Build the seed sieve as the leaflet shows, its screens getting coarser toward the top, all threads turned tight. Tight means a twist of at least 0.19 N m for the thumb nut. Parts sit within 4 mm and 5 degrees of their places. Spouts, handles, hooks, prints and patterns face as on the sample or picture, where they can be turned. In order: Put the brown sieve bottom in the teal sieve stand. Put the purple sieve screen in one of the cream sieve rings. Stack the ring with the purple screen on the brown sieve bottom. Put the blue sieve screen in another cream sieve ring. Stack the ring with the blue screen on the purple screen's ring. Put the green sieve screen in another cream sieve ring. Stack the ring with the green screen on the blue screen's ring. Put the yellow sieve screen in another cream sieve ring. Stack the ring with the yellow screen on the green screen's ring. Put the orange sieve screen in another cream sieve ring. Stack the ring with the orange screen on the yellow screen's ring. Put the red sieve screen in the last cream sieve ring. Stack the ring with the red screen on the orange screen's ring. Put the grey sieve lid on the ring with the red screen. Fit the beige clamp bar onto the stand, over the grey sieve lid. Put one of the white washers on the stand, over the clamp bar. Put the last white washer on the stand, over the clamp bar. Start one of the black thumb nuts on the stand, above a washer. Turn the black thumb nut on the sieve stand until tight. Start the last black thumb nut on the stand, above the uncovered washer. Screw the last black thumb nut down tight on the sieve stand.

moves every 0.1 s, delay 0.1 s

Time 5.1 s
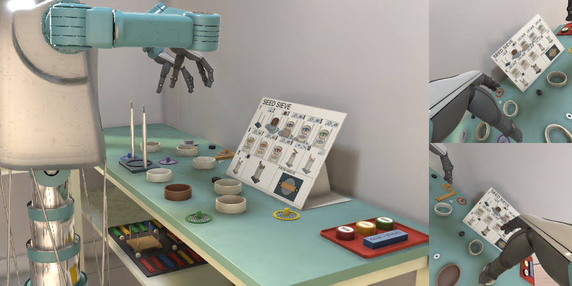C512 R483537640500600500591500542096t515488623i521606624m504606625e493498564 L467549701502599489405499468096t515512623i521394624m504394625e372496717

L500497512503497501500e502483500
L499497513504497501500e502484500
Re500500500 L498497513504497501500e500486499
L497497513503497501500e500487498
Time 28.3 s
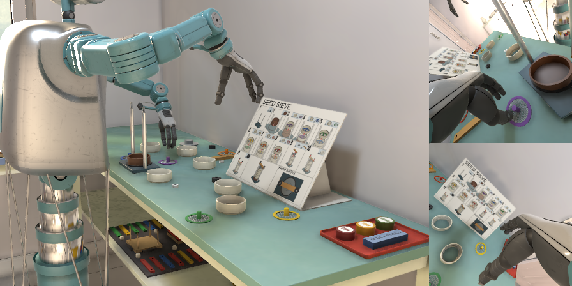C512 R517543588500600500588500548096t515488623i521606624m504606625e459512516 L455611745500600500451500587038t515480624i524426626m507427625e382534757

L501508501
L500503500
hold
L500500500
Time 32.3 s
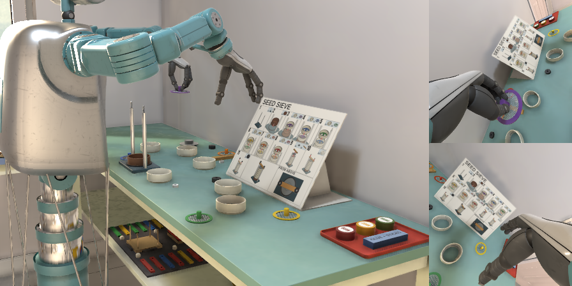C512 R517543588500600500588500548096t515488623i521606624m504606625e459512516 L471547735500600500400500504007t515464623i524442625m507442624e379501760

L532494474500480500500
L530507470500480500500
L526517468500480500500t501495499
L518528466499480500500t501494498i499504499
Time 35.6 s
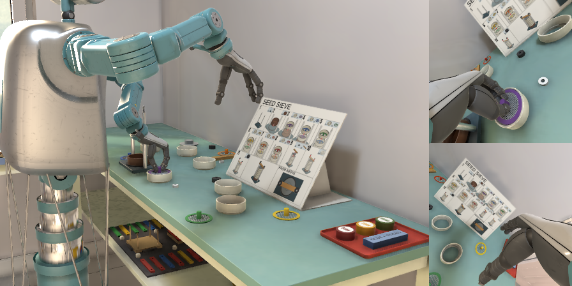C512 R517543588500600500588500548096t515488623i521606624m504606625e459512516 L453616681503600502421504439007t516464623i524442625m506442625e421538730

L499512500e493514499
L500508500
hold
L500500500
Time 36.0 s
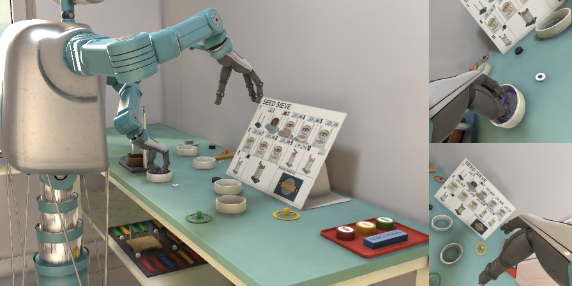C512 R517543588500600500588500548096t515488623i521606624m504606625e459512516 L453620681503600502421504438007t516464623i524442625m506442625e418543729

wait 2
Lt500497499i499502499m500501499
L500499500t500501500i500501500m500501500
Li500499500m500499500
L500498500t500501500i500498500m500498500
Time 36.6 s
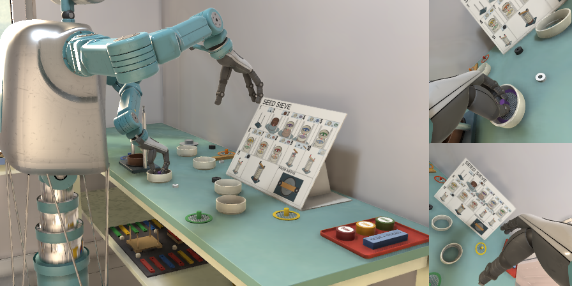C512 R517543588500600500588500548096t515488623i521606624m504606625e459512515 L453620681503600502421504438009t516466624i524442625m506442625e418543730

L500494500t500502500i500497500m500497500
L500489500499500501500t500503500i500497500m500497500
L500485500498500502500t500509500i500490500m500491500
L501484501498499503500t500514500i500486500m500486500
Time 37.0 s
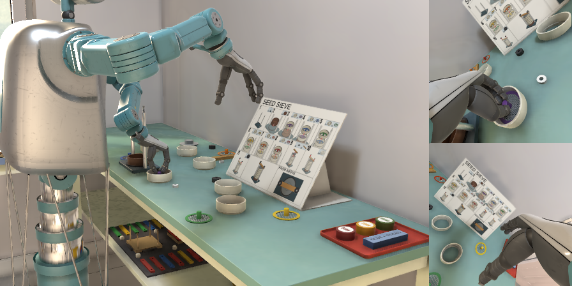C512 R517543588500600500588500548096t515488623i521606624m504606625e459512515 L452616681502600501421502438016t515469624i524437625m506437625e418541731

L501489501
L500496500
Li500497500
hold
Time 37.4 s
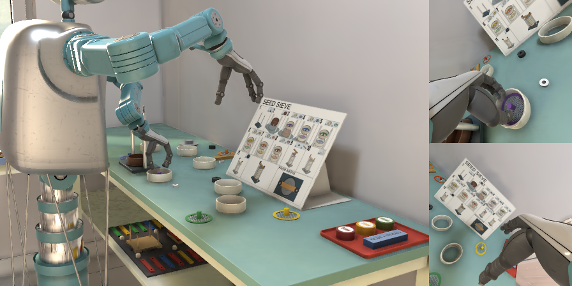C512 R517543588500600500588500548096t515488623i521606624m504606625e459512515 L453613681500600500422500438040t515480624i524425625m506425625e418539732

hold
L500499500t500506500i500495500m500495500
L500499500499500500500t500511500i500489500m500489500
Lt500516500i500485500m500484500
L500501500t500518500i500483500m500482500
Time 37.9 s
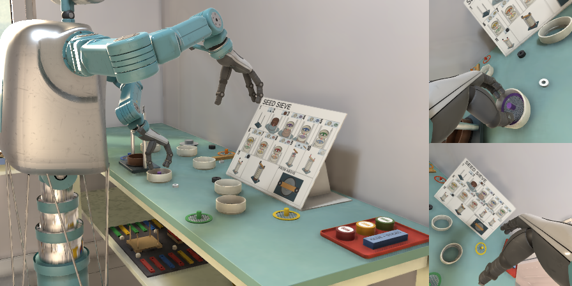C512 R517543588500600500588500548096t515488623i521606624m504606625e459512515 L452613681500600500422500438049t515485624i524421625m506421625e418539732

L501504500t500517501i500482500m500482501
L500507500t500517499m500484500
L500512500e501504497
L500516500i500496499e501506496
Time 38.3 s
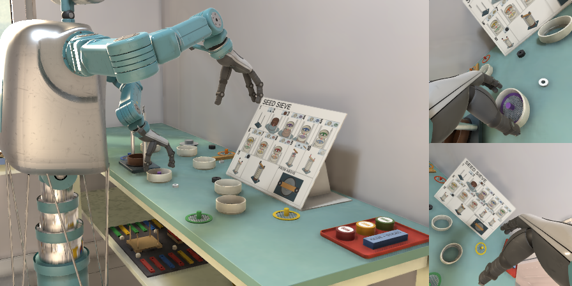C512 R517543588500600500588500548096t515488623i521606624m504606625e459512515 L453614681500600499422499438093t515507624i524398625m506399626e418540732

L500516500m500498500
L500511500
L500505500
L500502500
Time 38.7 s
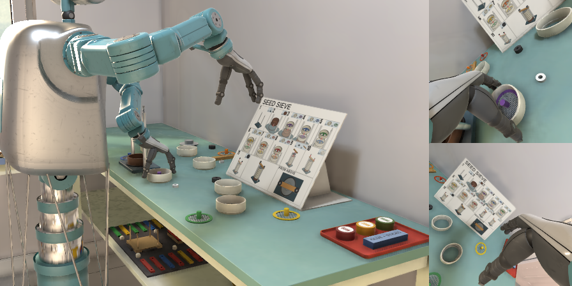C512 R517543588500600500588500548096t515488623i521606624m504606625e459512516 L453621681500600499422499438096t515512623i524395624m506393625e418543731

hold
hold
hold
Lt500495501i500506501m500506500
L500501500t500489501i500511501m500511500
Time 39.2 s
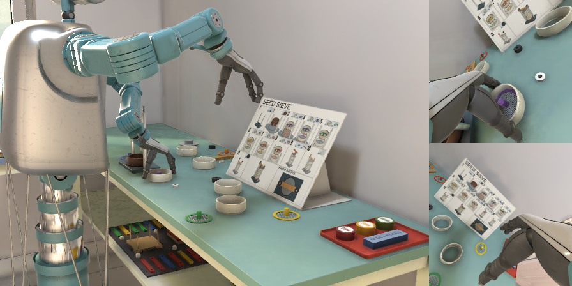C512 R517543588500600500588500548096t515488623i521606624m504606625e459512516 L453621681500600499422499438096t515511623i524396625m506394625e418543731

L500500500t500488501i500512501m500512500
Lt500494500i500496499m500511500
Lt500497501i500495499m500499500
L500499500t500492502i499498500m500500501
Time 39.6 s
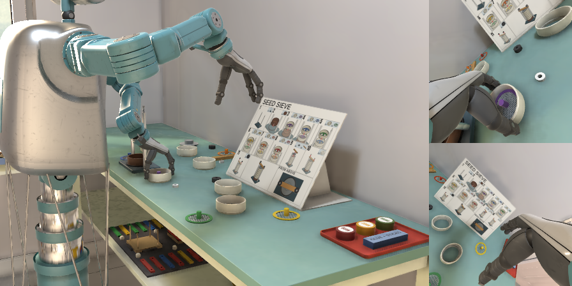C512 R517543588500600500588500548096t515488623i521606624m504606625e459512516 L453621681500600499422499438087t515504624i524399626m506404625e418543731

L500497500t500487502i499505501m500502500
L500494500m500505500
L500489500t500489501i500506502m500509500
L500484500
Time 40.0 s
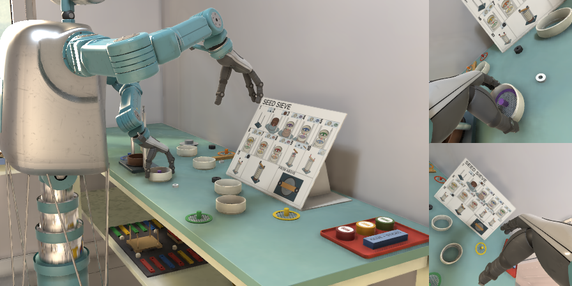C512 R517543588500600500588500548096t515488623i521606624m504606625e459512516 L453618681500600499422499438083t515500625i524400626m506402625e418542731

L501475500500501500500e503484505
L502467501500502500500e504478507
L504457502500503500500e503472509
L506450502500505500500e502468511
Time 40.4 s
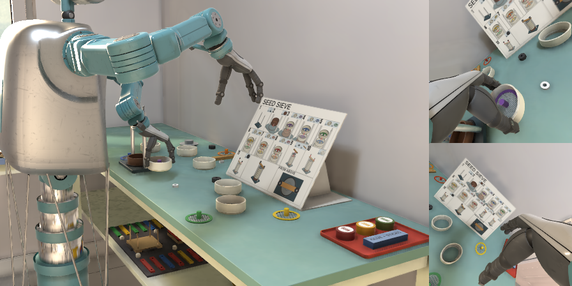C512 R517543588500600500588500548096t515488623i521606624m504606625e459512516 L453605681500600499420500440084t515501625i524401626m506403626e419534734

L507446503500506500500e499464513
L507445503500507500500e497463512
L508444503500507500500e495462511
L508445503500507500500e494461508
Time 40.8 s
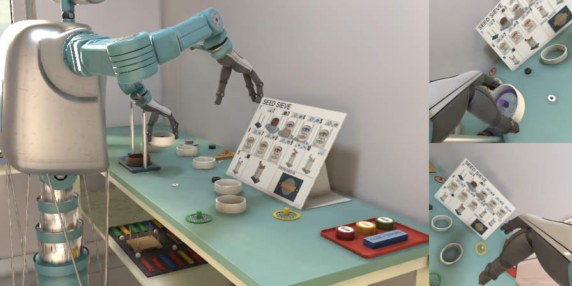C512 R517543588500600500588500548096t515488623i521606624m504606625e459512516 L456585683500600499415500447084t515501625i524401626m506403626e418522738

L508445503500507500500
L507446503500506500500
L506450503500504500500
L506456502500503500500
